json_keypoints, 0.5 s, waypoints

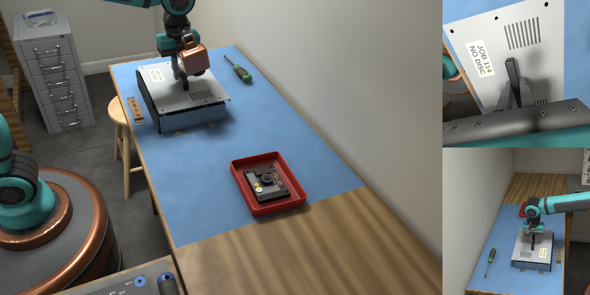R 585 -126 95, 0 0 -100, 99 -16 0, 16. Camera 195 -957 633, 40 62 -67, 85 -52 3
{"arm": {"points": [584.3, -126.4, 215.1, 567.1, -123.4, 95.0, 602.2, -129.1, 95.1]}}

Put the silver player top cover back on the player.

{"arm": {"points": [584.7, -126.6, 203.9, 571.0, -124.1, 83.9, 599.1, -128.7, 83.9]}}
